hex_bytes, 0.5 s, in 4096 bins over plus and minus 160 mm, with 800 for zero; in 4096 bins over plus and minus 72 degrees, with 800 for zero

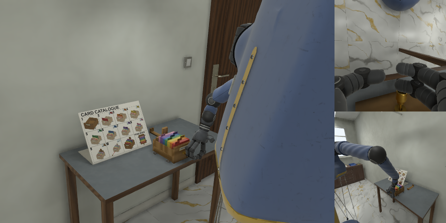R 187 758 1335, -29 91 -28, -68 -40 -61, 16, tips 0 -20 158, 15 19 161, -15 19 160. Base. Camera 788, 2 33 94, 100 -5 0

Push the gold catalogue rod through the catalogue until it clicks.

71C8047FA800800800E44800800800800800800800800800800800800
